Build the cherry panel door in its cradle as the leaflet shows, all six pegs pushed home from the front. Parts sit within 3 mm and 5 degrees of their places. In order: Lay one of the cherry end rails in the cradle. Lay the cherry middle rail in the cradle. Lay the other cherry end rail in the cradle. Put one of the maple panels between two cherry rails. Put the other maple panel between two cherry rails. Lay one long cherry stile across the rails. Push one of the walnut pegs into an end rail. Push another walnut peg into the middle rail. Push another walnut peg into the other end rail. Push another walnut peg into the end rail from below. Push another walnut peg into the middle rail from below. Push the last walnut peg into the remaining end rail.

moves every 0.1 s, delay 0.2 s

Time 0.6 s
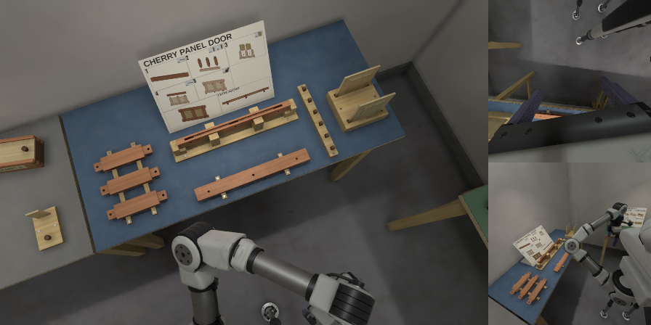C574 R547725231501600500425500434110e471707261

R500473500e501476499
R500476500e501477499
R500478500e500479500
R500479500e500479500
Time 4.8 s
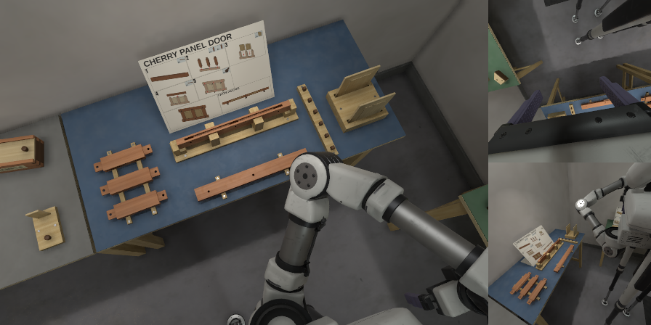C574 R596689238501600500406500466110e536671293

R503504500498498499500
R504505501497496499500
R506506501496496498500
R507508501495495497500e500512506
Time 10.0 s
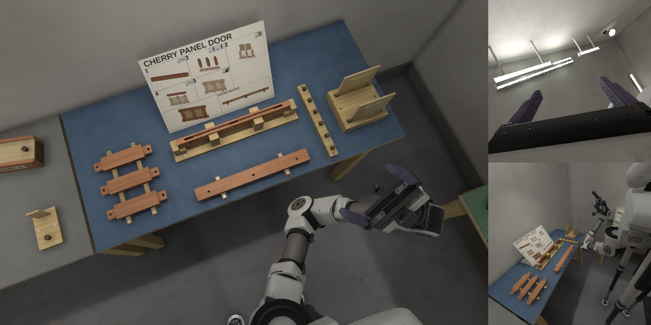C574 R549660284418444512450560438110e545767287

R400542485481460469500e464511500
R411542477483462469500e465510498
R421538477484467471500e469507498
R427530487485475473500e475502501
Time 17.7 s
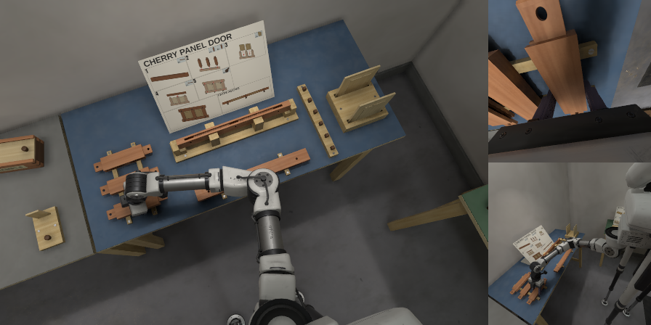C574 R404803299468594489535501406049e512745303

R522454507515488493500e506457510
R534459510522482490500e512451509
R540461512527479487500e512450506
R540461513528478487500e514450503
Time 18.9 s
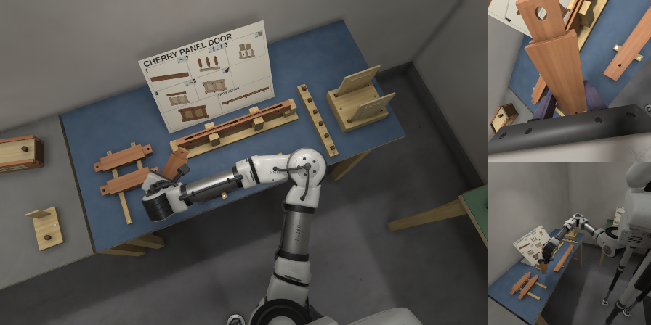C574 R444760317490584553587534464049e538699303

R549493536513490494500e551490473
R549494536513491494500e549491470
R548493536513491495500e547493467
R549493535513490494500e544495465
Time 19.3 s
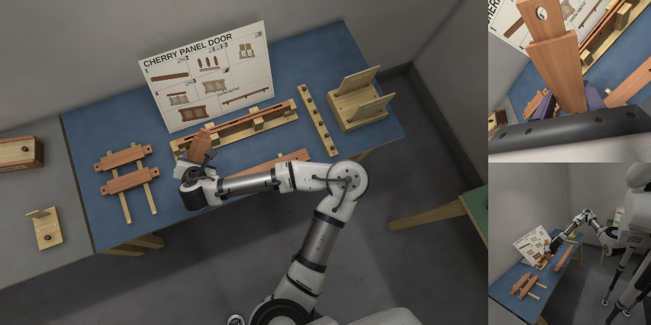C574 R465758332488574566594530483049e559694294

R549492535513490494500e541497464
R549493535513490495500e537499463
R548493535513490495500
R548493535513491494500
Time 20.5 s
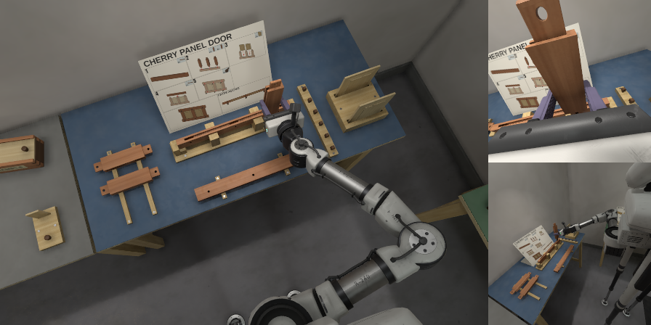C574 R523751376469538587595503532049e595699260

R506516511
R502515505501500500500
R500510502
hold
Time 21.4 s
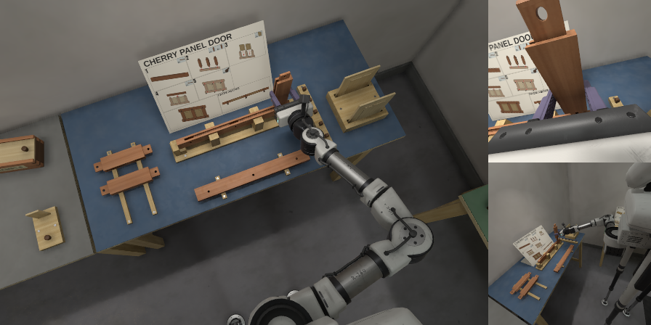C574 R529759386467535588594500535049e595710263

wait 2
R500501499
R501502498
R501503498
R500504499
R500505500
R500506500
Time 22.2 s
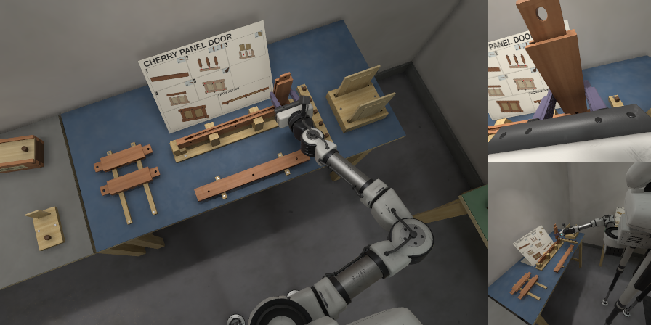C574 R529760386467535588594500535049e595711263

R500506500
R500506500
R500506500
R500506500
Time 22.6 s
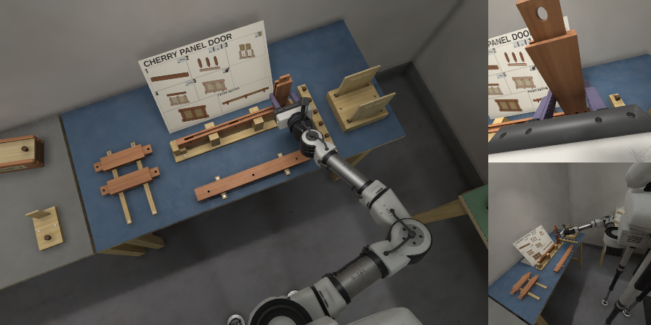C574 R529762386467535588594500535049e595713263

R500506500
R500505500
R500505500
R500505500
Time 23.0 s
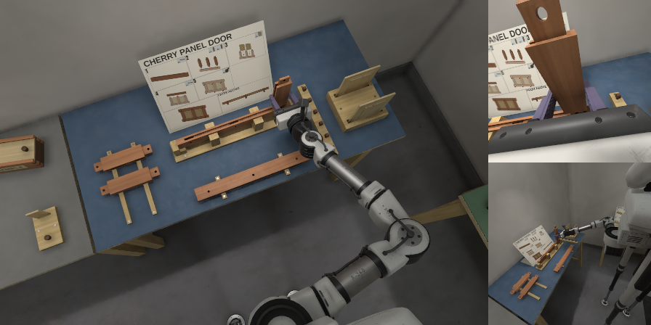C574 R529765386467535588594500535049e595715263

R500506500
R500505500
R500505500
R500505500
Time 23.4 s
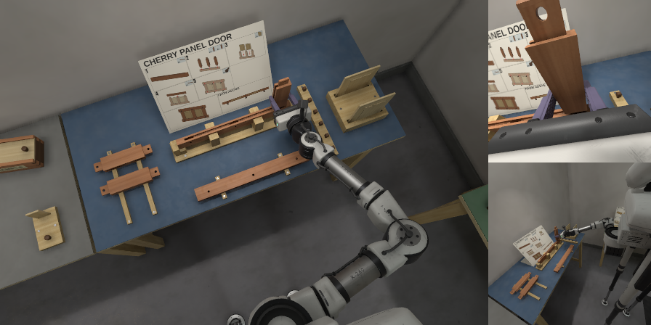C574 R529767386467535588594500535049e595718263

R500505500
R500504500
hold
R500502500500501500500
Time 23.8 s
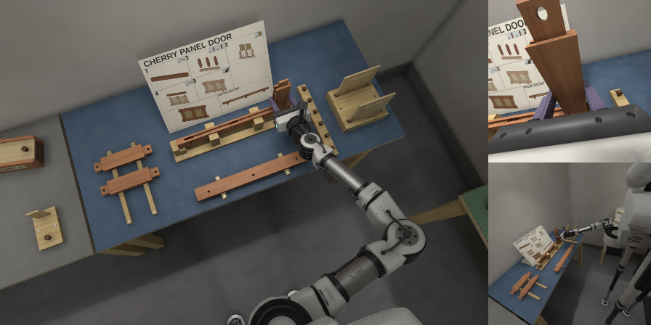C574 R529769386467535588594500535049e595720263

hold
hold
R500502500
R500500500
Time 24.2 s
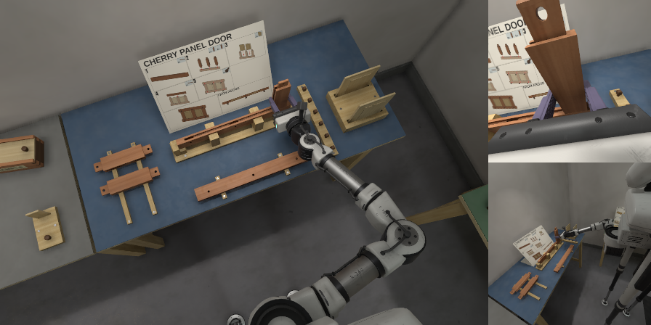C574 R529769386468534588594499535049e595720263

hold
hold
hold
R500500500500500500514
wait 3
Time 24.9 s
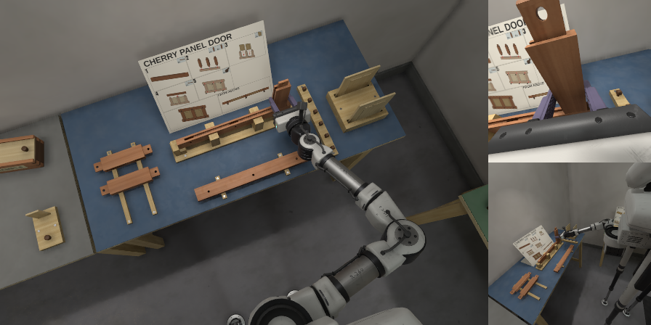C574 R529769386468534588594499535049e595720263

hold
hold
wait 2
R503499491
R506497480499500500512
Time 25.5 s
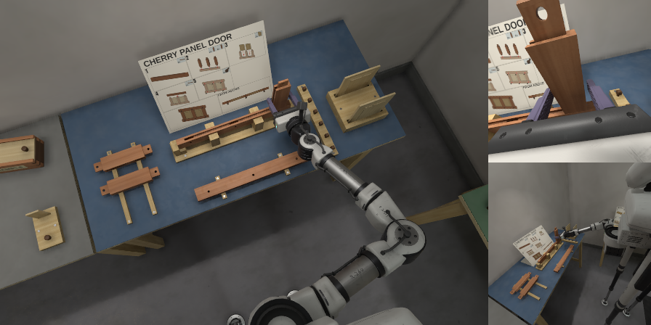C574 R529769386468534588594499535063e595720263

R507493467498501501500
R500491460496503502500
R480494462492507504500
R460498469487510506500
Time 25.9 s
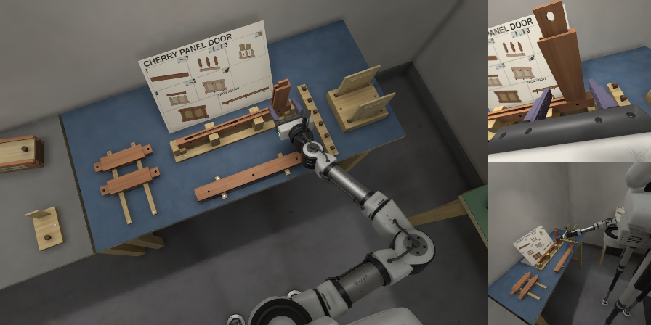C574 R531767376468536588594501533075e598717257

R448501474484512507500e482476532
R446502475483512507500
R446502474483512507500
R447502474483513507500
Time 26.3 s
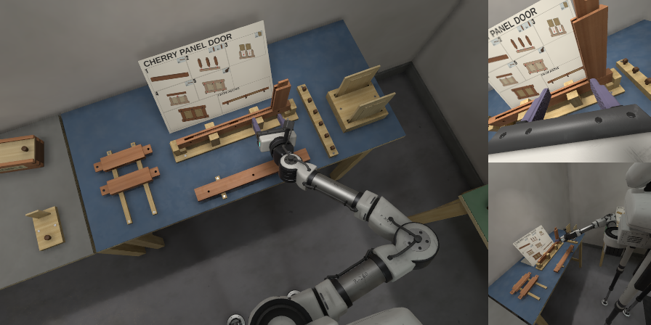C574 R515766364477549584597514518075e597708260

R446502475483513507500
R446502475483512508500
R446501474483512508500
R447501474483513507500
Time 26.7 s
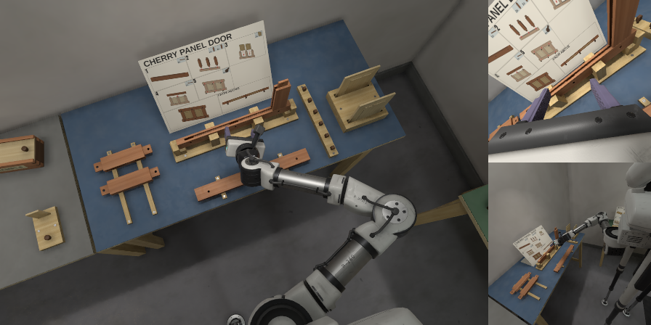C574 R491767352486568572596527493075e581704281

R446501474483513507500
R446501474483512507500e454505531
R446500474483512508500
R446500474484512507500
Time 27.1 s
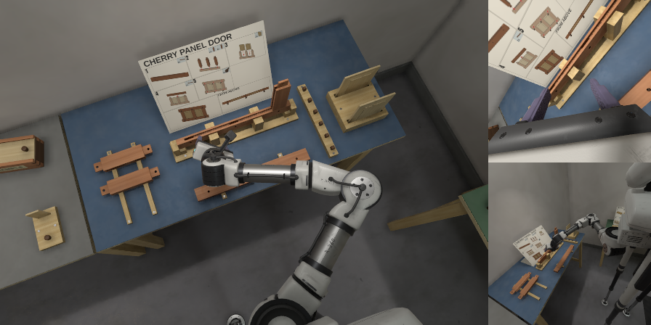C574 R472767343490580559590532471075e567706292

R445500474484513507500
R445501475483513508500e450512518
R444504479483513508500e450513515
R443507485483513508500e450518512
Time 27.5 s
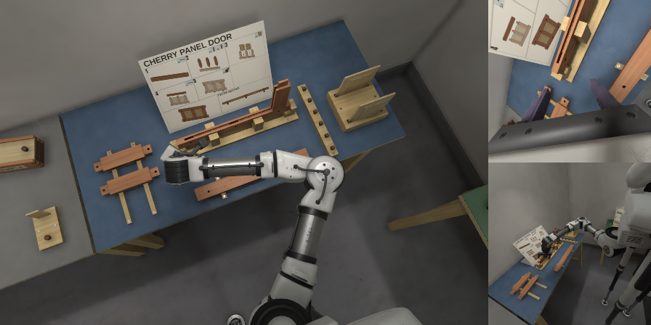C574 R449767332490591541580532448075e547709302

R442513494483513508500e449521508
R444519502483513508500e453525504
R447522511483513508500e453523501
R449523517484512508500
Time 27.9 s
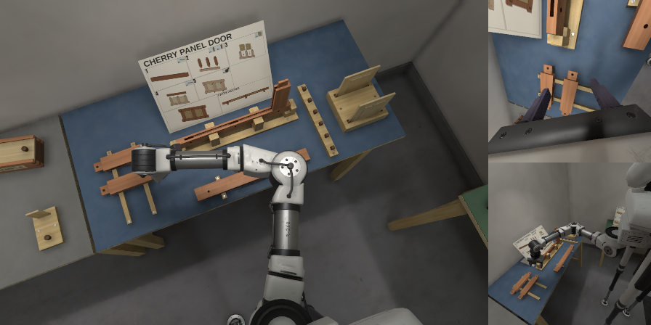C574 R426771327486597520564525428075e526716307

R450525520485512508500
R451526521486511508500
R454525520487511507500
R459522519488510506500
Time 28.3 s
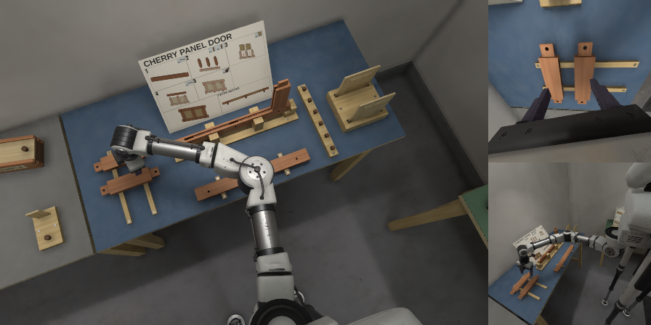C574 R402782335476597498547510412075e501728305

R469516514491508505500
R479511511495505504500
R489505507498503503500
hold
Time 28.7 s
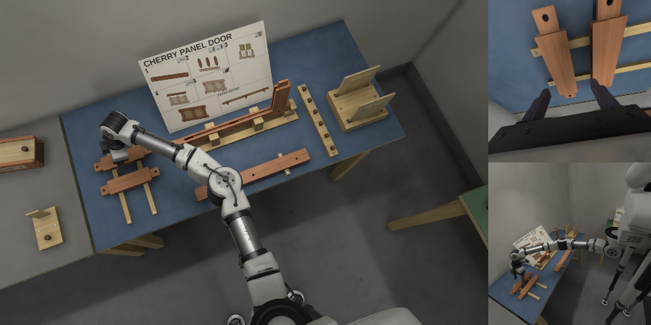C574 R389789340470595488536500407075e486732300

hold
hold
hold
hold
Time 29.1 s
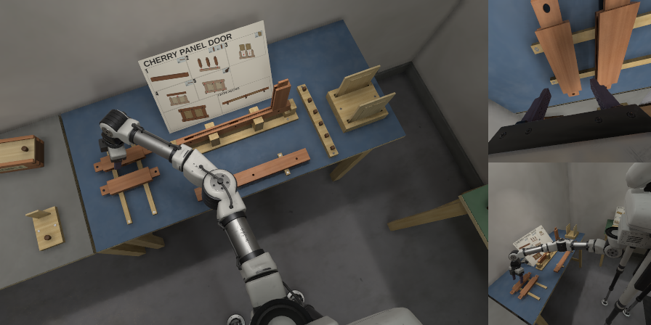C574 R388790341468594488535500406075e482732299

hold
R501508501501500499500
R501516501
R500525501
R500528501501500500500
R500525501e495507497
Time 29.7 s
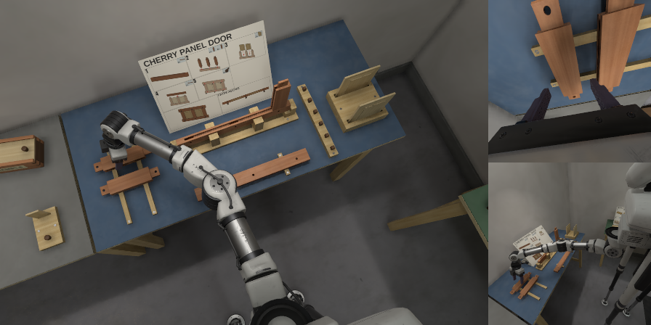C574 R388794341468594489535500406075e481735298

R500518501
R501509501
hold
R500500500
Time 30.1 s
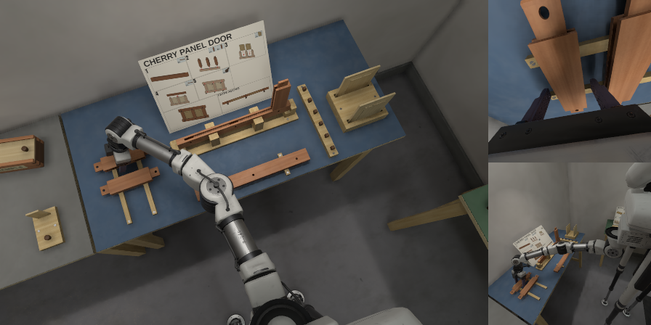C574 R388802342469594489535501406075e480737296

R500500499500500500460
R500500500500500500460
R500500500500500500460
R500500500500500500460
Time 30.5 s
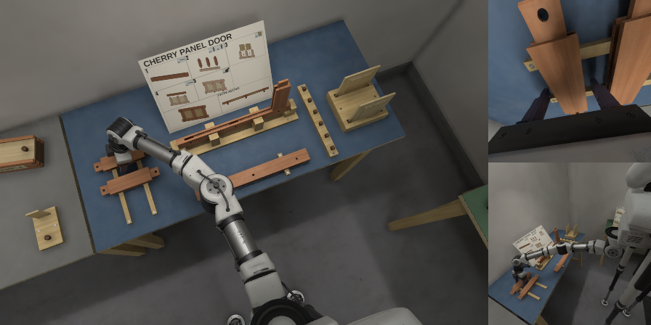C574 R388803341468594489535501406073e480737296

R500500500500500500460
R500500500500500500490
R500500500500500500490
R500500500500500500490
hold
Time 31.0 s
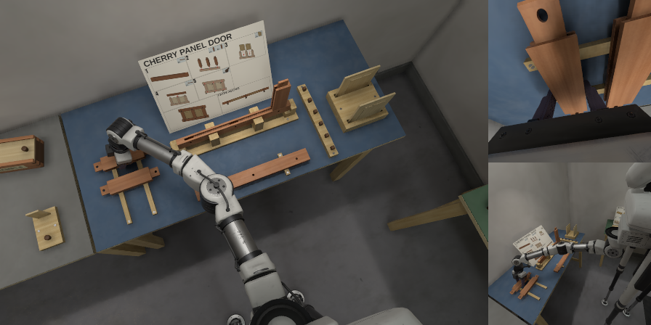C574 R388803342468594489535501406049e480737296

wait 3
R500490500
R500479500500499499500
R504464499502498499500
R510456497506495497500
R525455493513490494500e537475518
R537460488520484491500e547472519
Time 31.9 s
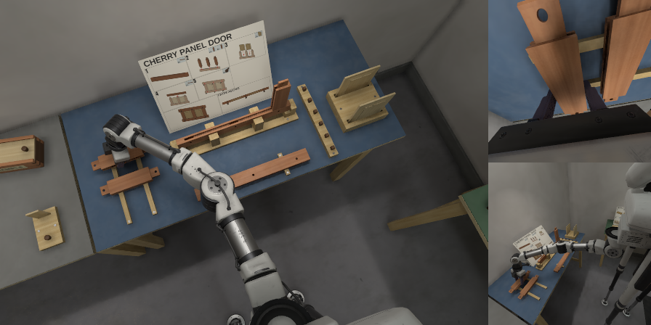C574 R389793341470595491537503407049e485732300

R545464486524481489500e549468517
R546464486525480488500
R547464487525480487500
R547465490525480488500
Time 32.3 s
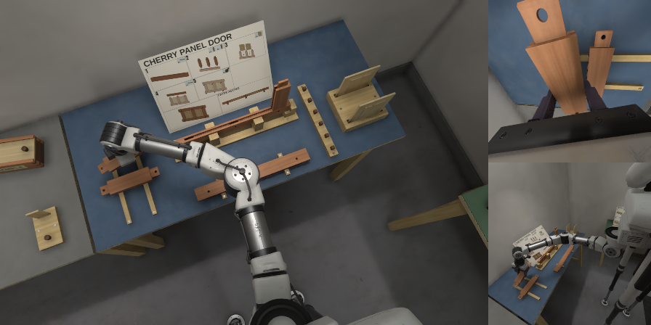C574 R401779337480597510554519418049e499723305

R550468496525480488500e543464500
R553472504525480488500e546463496
R554478512524481488500e549465492
R554483518523482489500
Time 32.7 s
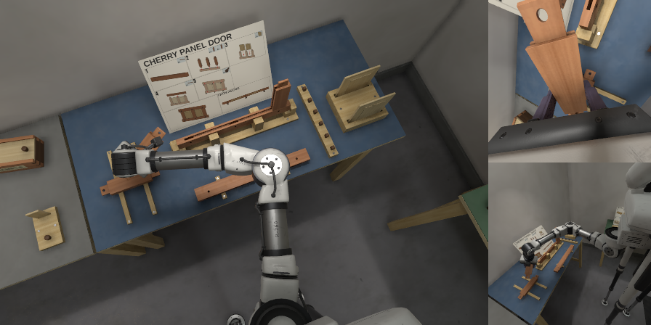C574 R421765333489591540578533447049e517709307

R554486523522483489500
R554488525521483490500
R553488526521484491500e555482477
R552488526521484491500e554483473
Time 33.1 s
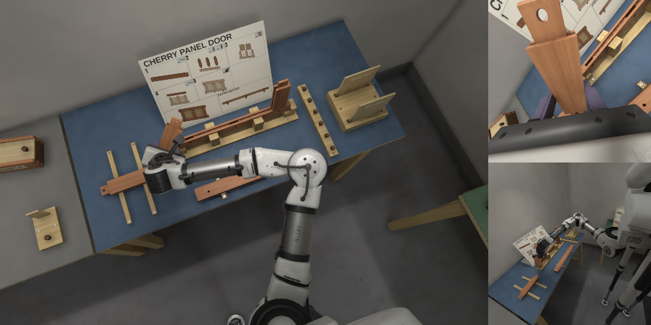C574 R443757340489575565593531480049e538697303

R552488525521484490500e554486469
R552489525521484491500e553493466
R550490527520485492500
R547492530518487492500
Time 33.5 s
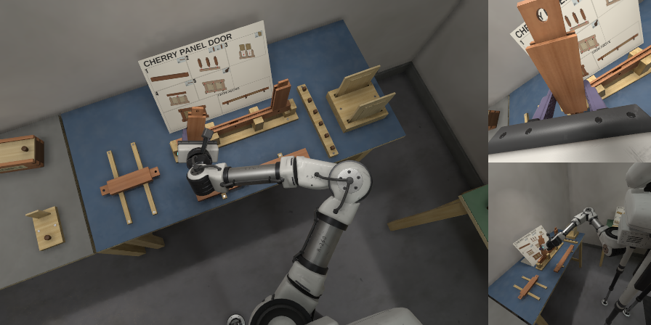C574 R465753350481556580598519510049e561691292

R540498535513490494500
R532504537509493496500
R521511530505496498500
R513515520
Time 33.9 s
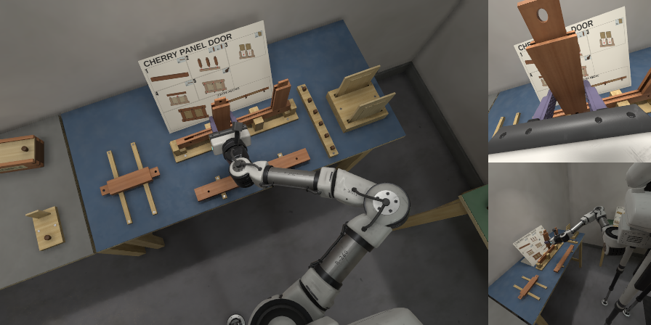C574 R484750362470538587595503531049e578692280

R506516511501500500500
R503515505501500500500
R500510501
hold
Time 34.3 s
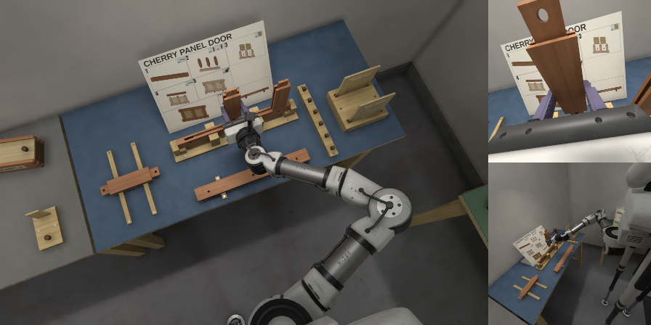C574 R490755372467535588594500535049e581699279

hold
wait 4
R501501500
R501502500
R501504500
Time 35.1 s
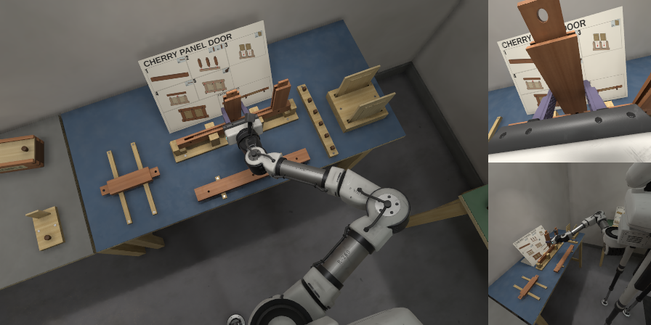C574 R490758372467535588594500535049e581702279

R501505499
R501505499
R500505500
R500505500
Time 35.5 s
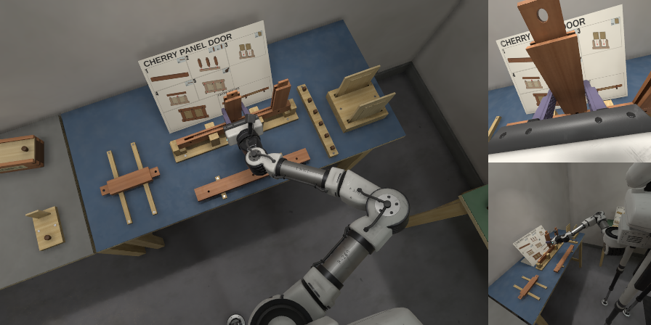C574 R491760372467535588594500535049e582704279

R500506500
R500506500
R500506500
R500506500
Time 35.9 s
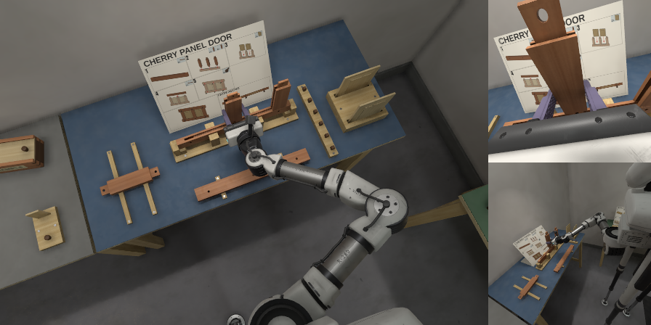C574 R491762372467535588594500535049e582706280

R500506500
R500506500
R500506500
R500505500
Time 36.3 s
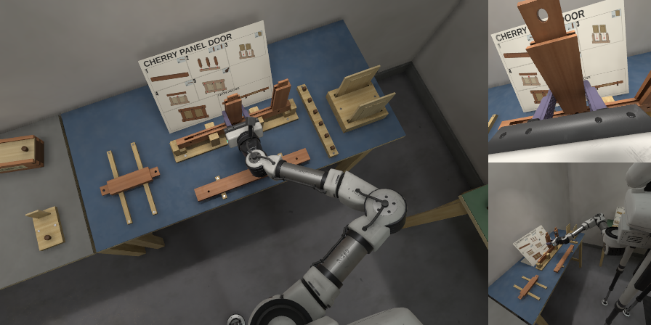C574 R491764372467535588594500535049e582707280

R500505500
R500505500
R500505500
R500505500
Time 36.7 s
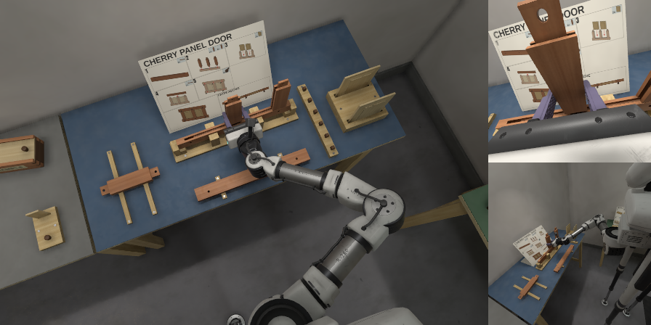C574 R491766372467535588594500535049e582709280

R500505500500500499500
R500504500
hold
hold
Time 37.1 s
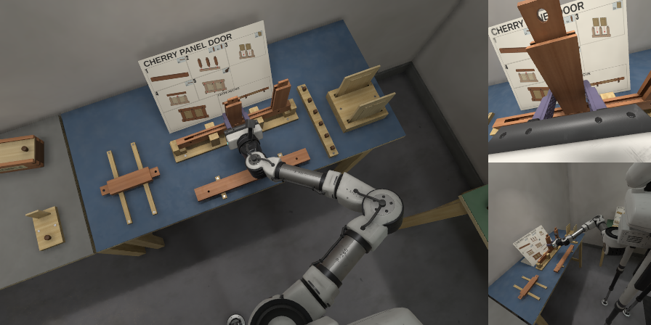C574 R491769372467535588594499535049e582711280

R500502500500500500514
hold
hold
hold
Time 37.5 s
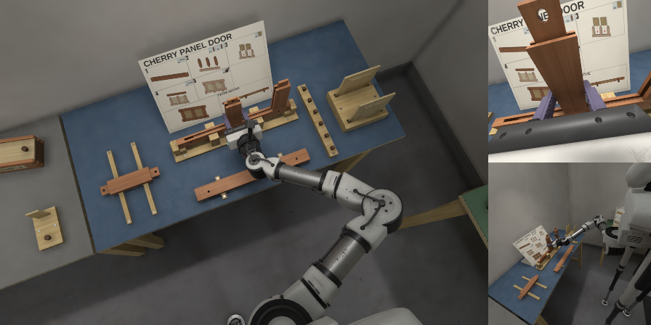C574 R491769372467534588594499535049e582712280

hold
R500500500
hold
hold
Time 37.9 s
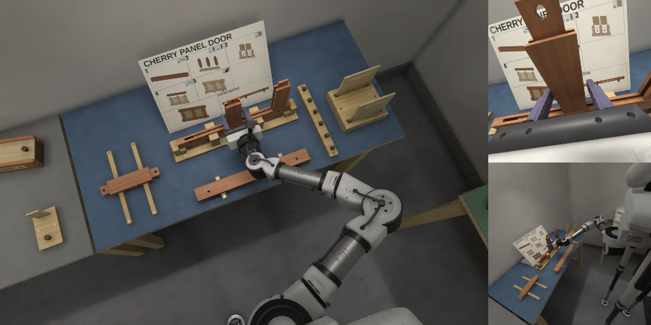C574 R491769372467535588594499535063e582712281

R503497491
R507495481500501500512
R510491468499503502500
R507490460497507505500
R496492464494517512500
